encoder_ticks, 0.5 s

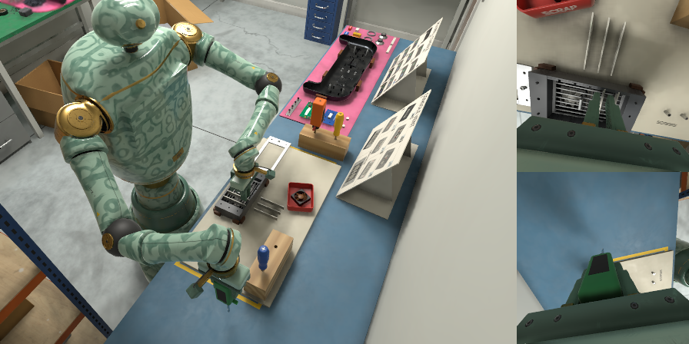R joints 62 32 -25 74 149 165 28, 563 -359 191, -1 0 -100, -100 1 1, 42. L joints 78 12 -93 94 102 -101 115, 418 -1 66, 0 0 -100, -1 -100 0, 12. Torso joints 337. Base. Camera 803 -659 1057, -30 59 -75, 89 46 1
2757,2411,1767,2890,3745,3923,2370,42,2933,2189,986,3122,3207,894,3354,12,337,0,0,2048

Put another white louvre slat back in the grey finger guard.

2758,2412,1767,2890,3745,3924,2369,32,2943,2133,1045,2921,3236,877,3203,12,337,0,0,2048
